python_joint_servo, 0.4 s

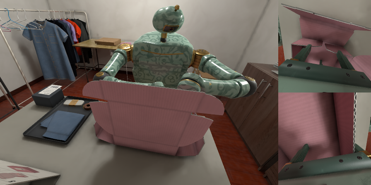R joints 94 13 -84 98 117 -115 33, 485 -1 767, -3 1 -100, -100 1 3, 110. L joints 102 30 -79 100 128 -123 22, 540 114 841, 0 0 -100, 100 0 0, 86. Torso joints 156. Base. Camera 967 -8 1266, -83 -13 -54, -17 98 4
right.servo_j([1.642, 0.231, -1.472, 1.711, 2.044, -2.014, 0.572])
right.gripper.move(0.110)
left.servo_j([1.775, 0.517, -1.374, 1.748, 2.241, -2.144, 0.388])
left.gripper.move(0.086)
torso.move(0.156)
base.move(0.000, 0.000, 0.000)

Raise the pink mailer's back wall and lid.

right.servo_j([1.627, 0.225, -1.469, 1.673, 2.062, -2.014, 0.538])
left.servo_j([1.748, 0.515, -1.382, 1.743, 2.226, -2.133, 0.380])
torso.move(0.155)
